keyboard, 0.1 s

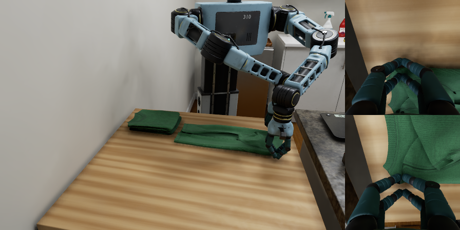R 430 553 1010, 0 100 0, -96 0 27, 0, tips 19 -9 129, 19 7 128, -19 6 128, -19 -6 128. L 373 552 835, 0 100 0, -96 0 28, 0, tips 18 4 132, 19 -6 133, -19 -7 132, -19 3 130. Base. Camera 1425, -1 43 90, 100 2 0

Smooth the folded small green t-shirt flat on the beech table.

R> r2 L> r2
